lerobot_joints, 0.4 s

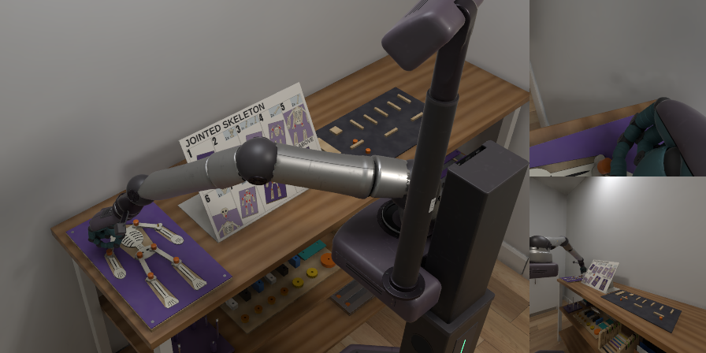R joints -51 77 -25 48 45 24 -24, 613 502 43, -1 0 -100, 76 65 0, 0, tips 17 41 106, 19 51 107, 7 45 63, -10 43 56, -22 42 51. Torso joints 739. Base. Camera -569 975 1364, 57 -49 -66, -65 -76 0
{"j1.pos": -51.0, "j2.pos": 77.3, "j3.pos": -24.9, "j4.pos": 48.1, "j5.pos": 45.5, "j6.pos": 23.8, "j7.pos": -23.9, "grip.pos": 0, "thumb_x.pos": 17.3, "thumb_y.pos": 41.2, "thumb_z.pos": 106.0, "index_x.pos": 19.4, "index_y.pos": 50.8, "index_z.pos": 107.1, "middle_x.pos": 6.9, "middle_y.pos": 44.6, "middle_z.pos": 63.1, "ring_x.pos": -9.8, "ring_y.pos": 42.6, "ring_z.pos": 55.8, "little_x.pos": -22.0, "little_y.pos": 41.9, "little_z.pos": 50.7, "t1.pos": 738.6, "forward.pos": 0.0, "left.pos": 0.0, "turn_left.pos": 0.0}

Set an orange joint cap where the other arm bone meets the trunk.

{"j1.pos": -57.6, "j2.pos": 68.1, "j3.pos": -28.4, "j4.pos": 61.9, "j5.pos": 47.7, "j6.pos": 21.1, "j7.pos": -21.8, "grip.pos": 13, "thumb_x.pos": 17.5, "thumb_y.pos": 26.4, "thumb_z.pos": 105.8, "index_x.pos": 17.5, "index_y.pos": 67.6, "index_z.pos": 107.9, "middle_x.pos": 5.9, "middle_y.pos": 44.5, "middle_z.pos": 72.5, "ring_x.pos": -9.9, "ring_y.pos": 40.4, "ring_z.pos": 63.6, "little_x.pos": -21.1, "little_y.pos": 39.1, "little_z.pos": 57.4, "t1.pos": 738.9, "forward.pos": 0.0, "left.pos": -0.2, "turn_left.pos": 0.0}
